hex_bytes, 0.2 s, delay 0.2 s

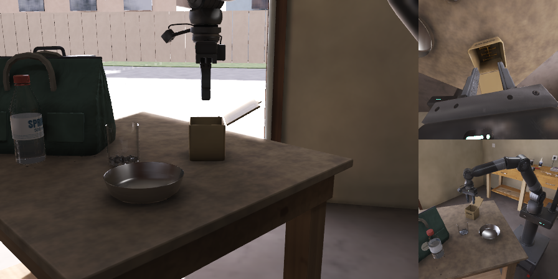R -9 143 969, -1 100 0, -3 0 100, 43. Camera 298, 0 26 97, 100 0 0

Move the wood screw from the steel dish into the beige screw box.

80A8067A07F580A7FF145
